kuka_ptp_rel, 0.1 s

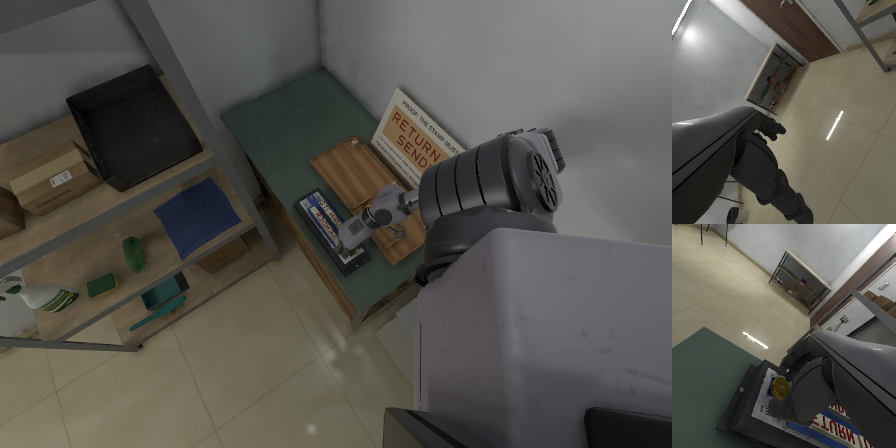R joints -50 39 106 74 -22 -60, 156 -375 858, 4 3 -100, 80 59 5, 33, tips 15 23 124, 23 71 125, 5 71 125, -11 40 66, -27 38 60. L joints -34 4 123 146 57 -149, 276 280 932, -1 34 -94, -92 -37 -12, 96, tips 15 12 123, 26 -105 124, 5 -106 125, -16 -106 122, -40 -102 103. Torso joints 660. Base. Head -83 66. Camera 167 -59 1750, 5 -40 -91, -99 -12 0

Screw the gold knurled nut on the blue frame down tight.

R: PTP_REL {A1 2.36, A2 1.05, A3 -1.66, A4 3.24, A5 -6.45, A6 -7.80}
R: GRIP(32.8)
L: PTP_REL {A1 0.02, A2 -0.05, A3 -0.01, A4 -0.02, A5 -0.01, A6 -0.03}
